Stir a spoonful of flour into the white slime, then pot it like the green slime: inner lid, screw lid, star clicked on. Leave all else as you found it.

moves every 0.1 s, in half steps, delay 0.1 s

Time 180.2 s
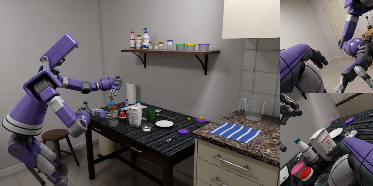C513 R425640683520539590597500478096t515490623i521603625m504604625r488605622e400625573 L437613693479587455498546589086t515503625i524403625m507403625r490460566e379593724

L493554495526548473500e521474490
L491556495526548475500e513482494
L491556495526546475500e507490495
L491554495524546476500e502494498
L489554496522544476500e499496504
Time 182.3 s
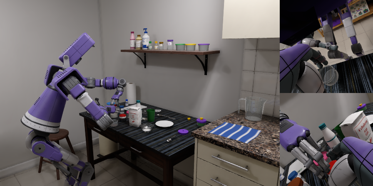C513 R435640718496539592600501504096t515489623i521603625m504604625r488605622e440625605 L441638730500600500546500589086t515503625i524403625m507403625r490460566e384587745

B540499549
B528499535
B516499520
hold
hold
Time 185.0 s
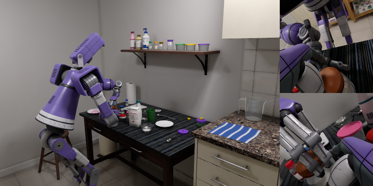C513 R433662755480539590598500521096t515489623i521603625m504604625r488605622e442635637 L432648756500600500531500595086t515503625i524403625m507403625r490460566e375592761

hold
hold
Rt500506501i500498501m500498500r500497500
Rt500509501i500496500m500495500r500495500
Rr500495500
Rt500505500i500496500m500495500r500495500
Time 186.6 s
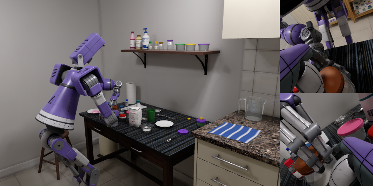C513 R433664756480539590598500521067t515506624i521588625m504588625r488587622e441635638 L432648756500600500531500595086t515503625i524403625m507403625r490460566e375592761

Rt502540493i499480499m500492499r500496500
Rt503542491i499477498m500489499r500494500
Rt502541490i499475497m500486498
hold
hold
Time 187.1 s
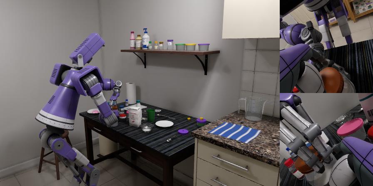C513 R432664756480539590598500521063t516510625i521587625m504588625r487588622e441635638 L432648756500600500531500595086t515503625i524403625m507403625r490460566e375592761

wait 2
Lt500498500i500504500m500503500
Lt500496500i500506500m500505500
Li500506500m500505500
Lt500496500i500506500m500505500
Lt500496500i500506500m500505500
Rt500541490r501494500 Li500506500m500505500
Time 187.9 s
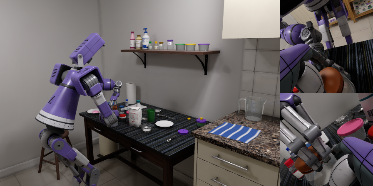C513 R432664756480539590598500521063t516510625i521587625m504588625r487588622e441635638 L432648756500600500531500595075t515499625i524410625m507408625r490460566e375592761

Lt500497500i500506500m500505500
Lt500496500i500506500m500505500
Li500505500m500505500
R500502500 Lt500496500i500500501m500505500
Lt500501500i500499500m500505500
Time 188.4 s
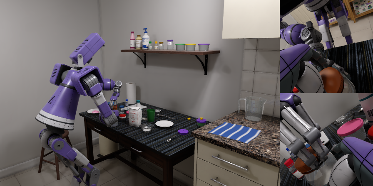C513 R433664756480539590598500521063t516510625i521587625m504588625r488588622e441635638 L432648756500600500531500595062t515494625i524418625m506416625r490460566e375592761

Lt500494500i500504500m500503500r500500499
Lt501477498i499512499m500510498r500500497
Lt502462493i499519497m499517495
L502500502500496500500t503460491i498520496m499520494r500500497
L502500500500486500500t503459490i498523496m499522494r500500497
L500500500500474500500r500500497
L500500500500466500500r500500497
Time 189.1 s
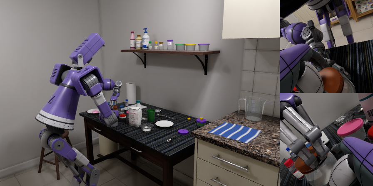C513 R433664756480539590598500521063t516510625i521587625m504588625r488588622e441635638 L432649756500600500526500596057t514491625i524419625m506418625r490460562e374592761

L502500502500458498500t507459490i497521496r500500497
L502500502500444498500t511459490
L502500502500430500500t515459491m498523494r500499497
L504498501502416500500t518459491e421502512
L503498504502404498500
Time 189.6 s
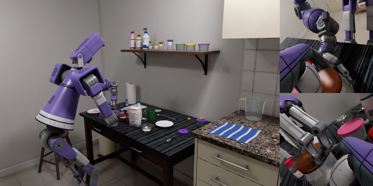C513 R433663756479539590597501523063t514510625i521588625m504588626r488589622e441634638 L432649756499600500483500599056t507490624i526421625m508417625r490459558e362595763

L498500502500402498500r500499499
L498500502500400500500t503458490i497522496m500520495
L498500500500404500500
L498500500500406500500t500459490r500499500
L498500498500406500500e455524484
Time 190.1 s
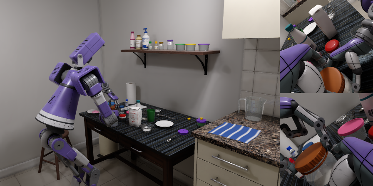C513 R432664756480539590598500522063t515510625i521587625m504588625r488588622e440634638 L433648756499600500413499549057t520491625i523419625m506419625r490458556e340594764

L498500498500406500500
L498500500502404500500
L498500502502402500500t501459490m500521494
L498500500500402500500
L498500500500400500500
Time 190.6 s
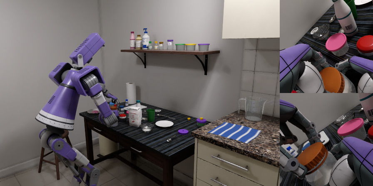C513 R432664756480539590598500522063t515509625i521587625m504588625r488588622e440635638 L433648756500600500407500464057t518491625i523419626m506419625r490457556e335602760

L500500500502402502500
L500500500502404502500t500459490e580546468
L498500500502412502500
L498500498500422502500
L500500498500440502500e557506488
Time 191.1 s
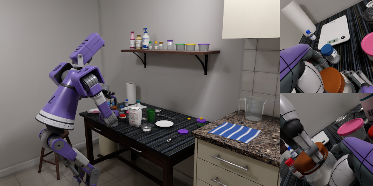C513 R432664756480539590598500522063t515509625i521587625m504588625r488588622e440635638 L433648756501600500469500405057t517491625i523419626m506419625r490457556e353615751

L501500496500458502500e545450535
L498500498500474502500e528440544
hold
hold
hold
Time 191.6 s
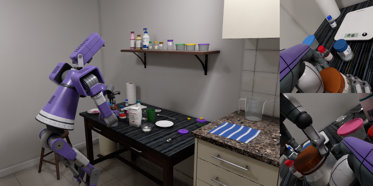C513 R432664756480539590598500522063t514509625i521587625m504588625r488588622e440635638 L433648756501600500504500400057t515491625i523419626m506418625r490457556e362609755

L500500500500500500500
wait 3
Lt501463492i499520496m500519495
Rt503541489i500476497m500487498r499494500 Lt500483498i499509499m500509498
L498500498t500501500i499500500m500500501
Lt500501500i499499500m500499500
Lt500501500i500498500m500499500
Lt500501500i500498500m500498500
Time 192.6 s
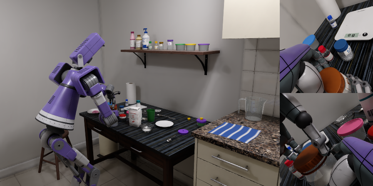C513 R432664756480539590598500522063t515509624i522587625m504587625r487588622e440635638 L433648756501600500504500400062t516493625i524417626m506416626r490457556e362609755

L498500500t500503500i500497500m500497500
Lt500507500i499491500m500491500r500502504
Lt499507500i500489500m500490500r500503506
Li500493500m500494500r500502507
Lt500501500i500499500r500501506
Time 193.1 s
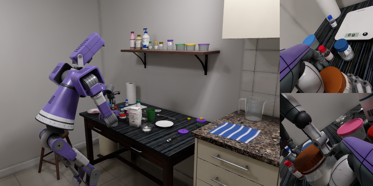C513 R432664756480539590598500521063t515509624i522587625m504587625r487588622e440635638 L432648756500600500504500400079t515500625i524406626m506406626r490460561e362609755

Lt500499500r500500504
hold
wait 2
L500498500
hold
L500500500500516500500
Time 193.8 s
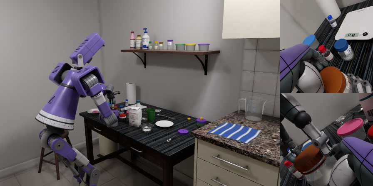C513 R432664756480539590598500521063t515509624i522587625m504587625r487588622e440635638 L432648756500600500504500400079t515500624i523407626m506406626r490460566e362609755

L500500500500536500500
L500500500500560500500
L500500500500582500500e429460533
L500500500500592500500
L500500500498596500500
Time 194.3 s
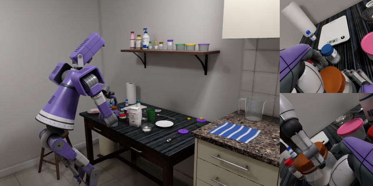C513 R432664756480539590598500521063t515509624i522587625m504587625r487588622e440635638 L433648756500600500454500411079t515500624i523407626m506406626r490460566e352604760

L500500500498596500500
L498498500500596500500
L498498502500592498500e462450515
L500500502498588498500
L501500504498578498500e498458514
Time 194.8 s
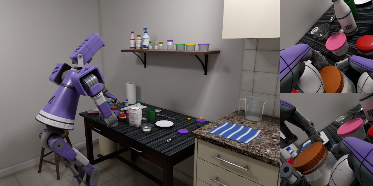C513 R432664756480539590598500521063t515509624i522587625m504587625r487588622e441635638 L432648756499600501402499480079t515500624i523407626m506406626r490460566e336591765

R500500500500500500500 L500498502498562498500
L503498504500544498500
L502498502500522500500
L500500500500506500500
Rt502541490i499476497r501494500
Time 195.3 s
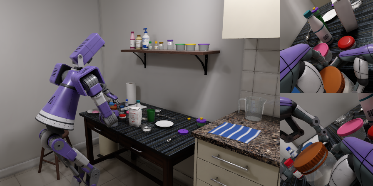C513 R432664756480539590598500521063t515509624i522587625m504587625r487588622e441635638 L433648756500600500402500522079t515500624i523407626m506406626r490460566e337585767

hold
Lt500495500i500504500m500504500
hold
Lm500504500
Lt500496500i500504500m500505500
Lt500496500
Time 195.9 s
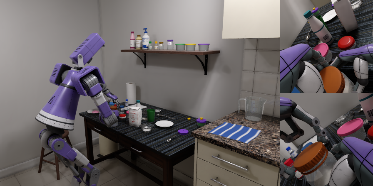C513 R432664756480539590598500521063t515509624i521587625m504587625r488588622e441635638 L432648756500600500402500522070t515495624i523410626m506410626r490460566e337585767

Lt500496500i500504500m500505500
Lt500496500i500504500m500505500
Lt500496500m500505500
Lt500498500i500500499m500502499
Lt500490500i500503500m500505499r500500498
Lt501482499i500508500m500508498r500500497
Lt501479498i499509500m500510498
L500500500500492500500i499510500m500512498r500500497
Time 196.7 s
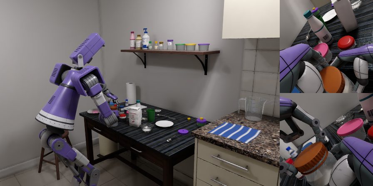C513 R432664756480539590598500521063t515509624i521587625m504587625r488588622e441635638 L432648756500600500402500522060t515490625i524415626m506415625r490460563e337585767

L500500500500476500500t501479497i499510499r500500497
L500500500500460500500
L500500500500446500500r500500497
L500500500500432500500
L500500500500418500500r500499497
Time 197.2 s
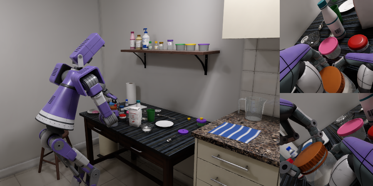C513 R432664756480539590598500522063t515509624i521587625m504587625r488588622e441635638 L432648756500600500401500488059t515489624i524416625m506415625r490460559e335587766

L500500500500408500500
L502500500500408498500e547540488
L502500502502410500500r500499499
L500500500500406500500
L500500500500412500500e575540479
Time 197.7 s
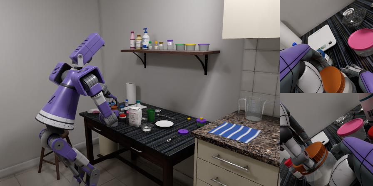C513 R433664756480539590598500521063t515509624i521587625m504587625r488588622e441634638 L433648756500600500442500418059t515490624i524416625m506416625r490458557e345597763

L500500500502422502500t502480498r500499499
Rt503545488i499472496m500483498 L500500500500436502500
L500500500500450502500
L500500500500466502500
L500496500
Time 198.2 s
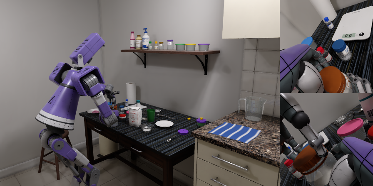C513 R433664756480539590598500521063t515509624i521586625m504587626r488587622e440635638 L433647756500600500501500400059t516490625i524416625m506416625r490457556e361606757

L500494500
L500494500
L500496500500500500500
hold
hold
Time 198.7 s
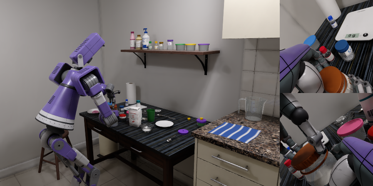C513 R433664756480539590598500521063t515509624i521586625m504587626r488587622e440635638 L432646756500600500504500400059t516490625i524416625m506416625r490457556e363607756

hold
hold
hold
hold
Rt503544489i499474496m501485497r500495500 L498476502500504500500e501466520
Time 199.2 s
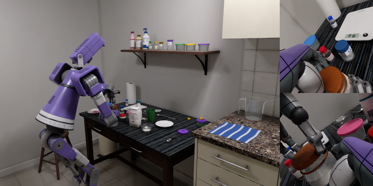C513 R433664756480539590598500521063t515509624i521586625m504587626r488587622e440635638 L432646756500600500504500400059t516490625i524416625m506416625r490457556e363607756

Rt501527498i500486501m500494499r500502501 L494454503500508500500e498442535
Rt500498502i500505502m500509500r500509500 L485450507500520500500e479448532
Rt499482500i500513501m500517500r500515500 L475462510500530500500t500479497e456464526
R500500500t499478498i500517498m500517500r500514499 L466466516500536500500e435464523
Rt500482497m500510499 L456474518498536500500
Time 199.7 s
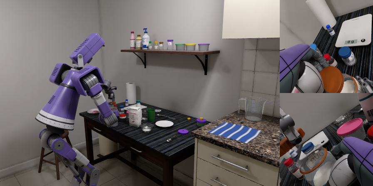C513 R432664756480539590598500521083t515500625i521597627m504599626r487599622e440635638 L429636758500600500487500401059t516490625i524416625m506416625r490457556e358596763

R500498500t500493499i500505499 L449482521500538500500
Rm500499500 L447498523500538500500
R500498500t500502500m500499500 L445514524500536500500
L449534523500534500500
Rt500501500 L462566517498532500500
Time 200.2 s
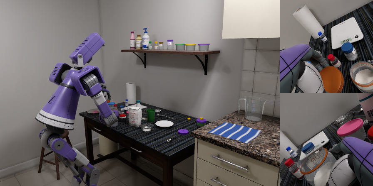C513 R432663756480539590598500521096t515489623i521604624m504604625r487604621e440634638 L415635764500600501453501412059t516490624i524416625m506416625r490457556e333587766

R502496498 L472592513498530500500
R502482489 L481596509500524500500
R506466477 L487588506500518500500
R508450466 L492566501500512498500e497512494
R509436460 L496550501500506498500e502510498
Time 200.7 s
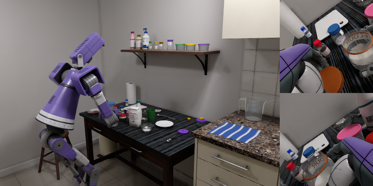C513 R433658752480539590598500521096t515490623i521605624m504604625r487604621e442634635 L408658767499600500434499425059t516490624i524416625m506416625r490457556e321588762

R509430458 L498536502e506512497
R509434460 L500534500500502500500
R507448468e526490477 L500534500
R504464477e520492486 L500530500
R502480489 L500516500
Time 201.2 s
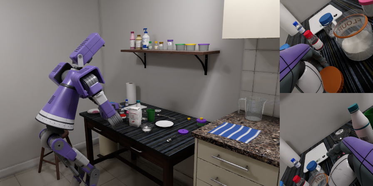C513 R435642742480539590598500521096t515490623i521605624m504604625r488604621e450632626 L408668767500600500432500427059t516490624i524416625m506416625r490457556e321591761

L500506500
hold
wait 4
Rt500499500r500497501
Ri501500500m501501500r500478499
Rt500498500i502501500m502502500r501444480
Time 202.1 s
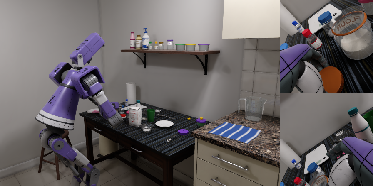C513 R436640741480539590598500521096t515490623i521605624m504604625r488604622e451631625 L408669767500600500432500427059t515490624i524416625m506416625r490457556e322592760

Ri502501500m502502500r502442455
Rr503464449
Ri501500500r502490465
Rr500501488
Rr500500496
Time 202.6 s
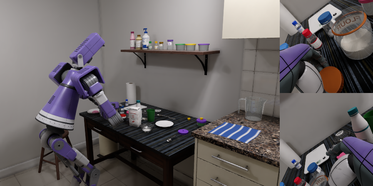C513 R436640741480539590598500521096t515488623i523606624m506606625r490540570e451631625 L408669767500600500432500427059t515490624i524416625m506416625r490457556e322592760

L500500500500500500500
hold
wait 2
R517484493494502501500t500503501i500497501m500497500 L500502500t500484498i499507500m501508499
R536466484488506502500t500508501i500491501m500491500 Lt500495500i500502500m500503500
R552450473485510505500t500512501i500488500m500488500 Lt500501500i500499500m500499500
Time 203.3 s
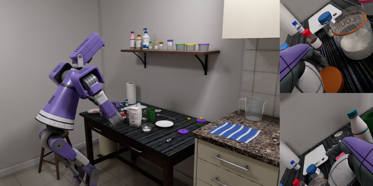C513 R438637740481542589598501520096t515489623i524603625m506604625r490540566e452631625 L408669767500600500432500427059t515490624i524416625m506416625r490457556e322592760

R563440465481510505500t500512500i500490499m500488500e551466499 Lt500501500i500499500
R570440459477510506500t500511500i500491499m500488500e559456498 Lt500501500i500498500m500498500
R575442454477512506500t500512500i500488500m500488500e556454494 L500498500t500502500i500497500m500497500
R579448450479512506500t500514500i500486500m500488500e550454485 L500484500t500505500i500494500m500494500r500501502
R578454448478510504500t500504500i500498500m500499500e547452478 L500464500t500508500i500492500m500491500r500501505
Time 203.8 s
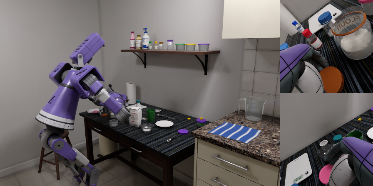C513 R457623729487557581599510509061t515508624i524584625m506585625r490540566e465621624 L408669767500600500432500427065t515494624i524413625m506413625r490457556e322592760

R580460444478510504500t501516499i499493500m500493499r500500498e543450468 L500444500m500493500r500501506
R579470440481510505500t500502500i500497500m500496500r500500499e537452457 L500432500r500501506
R580478435483510505500t500503500e533454446 L500428500r500501505
R582484433483508505500t500507499i500496500m500496500e528452438 L502428500r500501504
R578490434485508505500t500499500i501500500m500499500r500500501e519454436 L500446500
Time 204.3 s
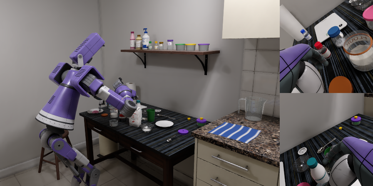C513 R479614711491570570599515497044t515518624i523576625m506577625r490540565e476608613 L408652767500600500432501427080t515501624i524406625m506406625r490459564e319585762

R577492432484508503500i500501500e513452433 L500462502
R577494428484508503500e506452432 L500480500
R576496424484508503500e503450433
R574498422485508505500e499450435
R570498423485508505500e496452440
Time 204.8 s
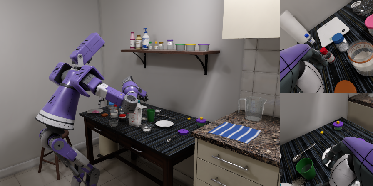C513 R500613691493580560598517488044t515517624i523577625m506576625r490540566e479595595 L408645767500600500432500427081t515501624i524406625m506405625r490460566e318581762

R569500419484508503500e490452445
R567502417484508503500e487454449
R567502415485510505500e488450453
R565504416483510505500e489452459
R561508416482508503500
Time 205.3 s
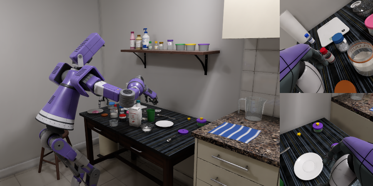C513 R518614668494587548596519477044t515517624i523577625m506576625r490540566e477582580 L408645767500600500432500427081t515501624i524406625m506405625r490460566e318582762

R559512417484508503500
R555524417482510503500
R551536418482510503500
R547550419481510505500
R540558426481510505500
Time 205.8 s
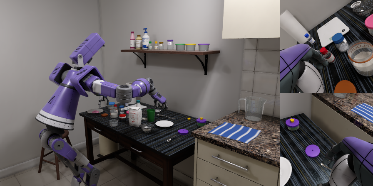C513 R534620645494594534593518467044t515517624i523577625m506576625r490540566e473573572 L408645767500600500432500427081t515501624i524406625m506405625r490460566e318582762

R533570433480510503500
R530580438480510503500
R523584445481510505500
R517590448481510505500
R516586455482508503500
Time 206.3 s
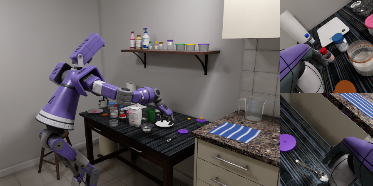C513 R542641627491598517588516455044t515517624i523577625m506576625r490540566e473577573 L408645767500600500432500427081t515501624i524406625m506405625r490460566e318582762

R513580459484508503500
R511564468488506502500
R506542479492504499500
R504522489
R501506496498502500500
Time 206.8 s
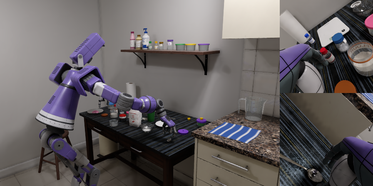C513 R544659617490599507585512449044t515517624i523577625m506576625r490540566e474586578 L408645767500600500432500427081t515501624i524406625m506405625r490460566e318582762

hold
hold
R500516502500498500500
R500530500
R500536500500498500500
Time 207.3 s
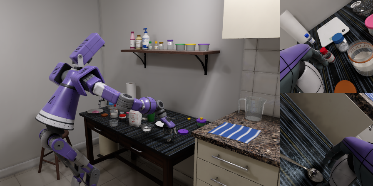C513 R545661617489599506585512449044t515517624i523577625m506576625r490540566e474588578 L408645767500600500432500427081t515501624i524406625m506405625r490460566e318582762

R500534500
R498532500
R500524498e501504506
R500512500
R498506500500498500500
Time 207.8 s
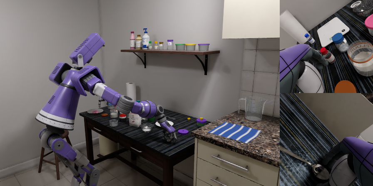C513 R545668617490599506585512449043t515517624i523576625m506576625r490540566e474592581 L408645767500600500432500427081t515501624i524406625m506405625r490460566e318582762

hold
Rm501500500
Rt500503500i501499500m501498500
R498504500t500505500i501496500m500496500
R500502502m500496500
Rt500504500m500496500
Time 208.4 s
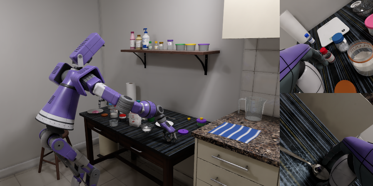C513 R545669617490599506586512450038t515520624i524574625m506573625r490540566e474591580 L408645767500600500432500427081t515501624i524406625m506405625r490460566e318582762

Rt500504500i500496500m500496500
R498502500m500496500
Rt499504500i500497500m500496500
Rt499504500i500497500m500496500
Rt500504500m500496500
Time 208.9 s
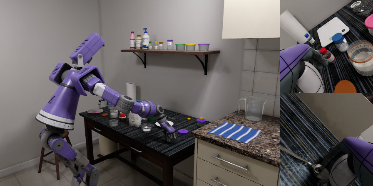C513 R545669617490599506586512450027t515526624i524569625m506567625r490540566e474591581 L408645767500600500432500427081t515501624i524406625m506405625r490460566e318582762

Rt500504500i500497500m500496500
Rt500504500i500497500m500496500
Rt500504500i500497500m500496500
Rt500504500i500497500m500496500
Rt500504500i500497500m500496500
